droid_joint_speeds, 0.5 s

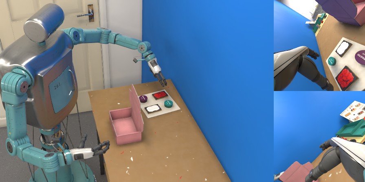R joints 4 16 24 107 96 -69 21, 446 -242 1052, 9 99 -6, 100 -9 2, 96, tips 15 -12 123, 21 106 124, 4 106 125. L joints 25 67 -23 88 86 -44 -52, 521 452 947, 30 16 -94, -70 71 -10, 96, tips 15 12 123, 21 -106 124, 4 -106 125. Torso joints 358. Base. Camera 1035 -1237 2183, -29 74 -60, 93 37 0

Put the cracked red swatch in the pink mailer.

[0.00, 0.00, 0.00, 0.00, 0.00, 0.00, 0.00, 0.00, 0.000, 0.000, 0.000, 0.000, 0.000, 0.000, 0.000, 0.000, 0.000, 0.29, -0.35, -0.13, -0.74, 0.18, -0.42, -0.38, 0.13, 0.000, -0.017, 0.002, 0.000, 0.018, 0.002, 0.000, 0.017, 0.000, 0.000, 0.000, 0.000, 0.000]
